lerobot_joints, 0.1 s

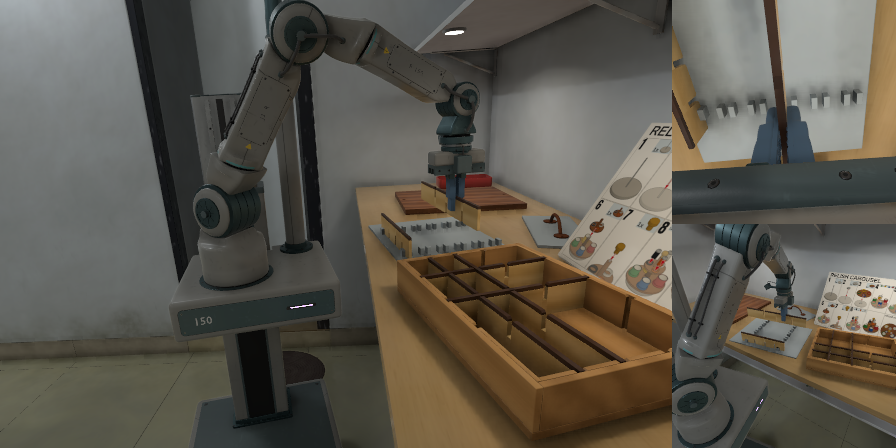R joints -51 28 41 98 -20 62 -77, 134 498 107, 0 0 -100, 8 100 0, 5. Torso joints 408. Base. Camera 900 85 313, -95 17 -27, 20 98 -6
{"j1.pos": -50.7, "j2.pos": 27.8, "j3.pos": 41.2, "j4.pos": 97.7, "j5.pos": -20.1, "j6.pos": 62.0, "j7.pos": -77.4, "grip.pos": 5, "t1.pos": 408.5, "forward.pos": 0.0, "left.pos": 0.0, "turn_left.pos": 0.0}

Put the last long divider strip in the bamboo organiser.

{"j1.pos": -48.8, "j2.pos": 25.6, "j3.pos": 40.2, "j4.pos": 98.0, "j5.pos": -18.1, "j6.pos": 62.9, "j7.pos": -74.5, "grip.pos": 0, "t1.pos": 408.5, "forward.pos": 0.0, "left.pos": 0.0, "turn_left.pos": 0.0}
